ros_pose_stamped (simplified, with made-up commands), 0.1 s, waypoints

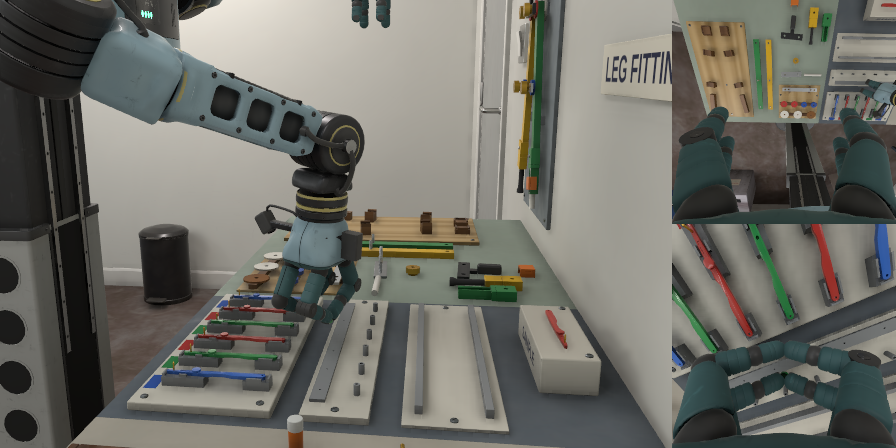R 393 -240 25, -7 3 -100, 40 92 0, 0, tips 19 -6 109, 19 7 108, -19 8 109, -19 -8 109. L 434 125 409, 0 0 -100, 0 -100 0, 112, tips 19 66 131, 19 -66 131, -19 -66 131, -19 66 131. Base. Camera 515 -957 316, -13 97 -23, 99 13 -1
right_pose: {position: {x: 0.3934, y: -0.2399, z: 0.0251}, orientation: {x: -0.206, y: -0.978, z: -0.007, w: 0.038}}
right_gripper: {position: 0.0000}
right_thumb: {thumb_x: 0.0186, thumb_y: -0.0061, thumb_z: 0.1088}
right_index: {index_x: 0.0186, index_y: 0.0069, index_z: 0.1085}
right_middle: {middle_x: -0.0186, middle_y: 0.0078, middle_z: 0.1089}
right_ring: {ring_x: -0.0186, ring_y: -0.0077, ring_z: 0.1092}
left_pose: {position: {x: 0.4341, y: 0.1251, z: 0.4089}, orientation: {x: -1.000, y: 0.000, z: 0.001, w: 0.001}}
left_gripper: {position: 0.1117}
left_thumb: {thumb_x: 0.0186, thumb_y: 0.0661, thumb_z: 0.1310}
left_index: {index_x: 0.0186, index_y: -0.0661, index_z: 0.1310}
left_middle: {middle_x: -0.0186, middle_y: -0.0661, middle_z: 0.1310}
left_ring: {ring_x: -0.0186, ring_y: 0.0661, ring_z: 0.1310}
base: {forward: 0.0000, left: 0.0000, turn_left: 0.000}

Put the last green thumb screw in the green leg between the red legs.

right_pose: {position: {x: 0.3301, y: -0.2412, z: 0.0314}, orientation: {x: 0.189, y: -0.981, z: 0.008, w: 0.041}}
right_thumb: {thumb_x: 0.0186, thumb_y: -0.0048, thumb_z: 0.1081}
right_index: {index_x: 0.0186, index_y: 0.0046, index_z: 0.1069}
right_middle: {middle_x: -0.0186, middle_y: 0.0048, middle_z: 0.1070}
right_ring: {ring_x: -0.0186, ring_y: -0.0050, ring_z: 0.1077}
left_pose: {position: {x: 0.4343, y: 0.1248, z: 0.4089}, orientation: {x: -1.000, y: 0.000, z: 0.000, w: 0.001}}
base: {forward: 0.0001, left: 0.0000, turn_left: 0.000}
